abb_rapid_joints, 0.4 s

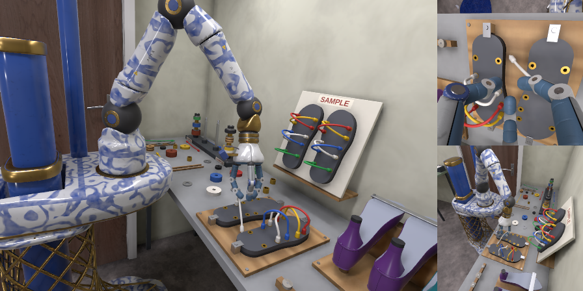R joints 41 22 10 123 -38 38 -63, 353 -277 117, -10 -31 -94, 44 84 -33, 24, tips 0 -20 146, 17 10 147, -17 10 146. Torso joints 534. Base. Camera -59 -765 451, 50 82 -29, 86 -49 9
MoveAbsJ [40.7,21.7,10.1,122.6,-38.4,37.9,-63.3], vmax, fine, tool0;
g_MoveTo 23.8;
Set_thumb [0.0,-20.2,146.2];
Set_index [17.3,9.8,146.6];
Set_middle [-17.0,9.7,146.5];
Set_torso [534.3];
Set_base [0.0,0.0,0.0];

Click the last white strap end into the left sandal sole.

MoveAbsJ [38.9,24.5,7.7,123.2,-46.5,36.1,-64.1], vmax, fine, tool0;
g_MoveTo 23.9;
Set_thumb [0.0,-20.3,146.2];
Set_index [17.7,10.2,146.2];
Set_middle [-17.1,9.7,146.4];
Set_base [0.0,-0.1,0.0];
